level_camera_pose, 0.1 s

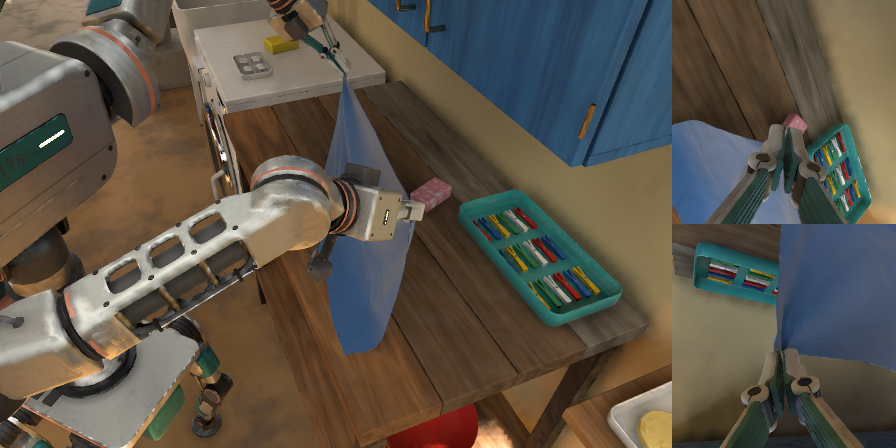R 108 484 552, 60 55 59, -78 20 60, 1. L 12 484 1018, 57 80 17, 81 -52 -28, 2. Camera 792, 0 68 73, 100 0 0
R527621388560555559422520560001 L503621504557580517581448472002

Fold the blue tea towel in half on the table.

R535632389562554558424522561000 L511632506559578520579448469000
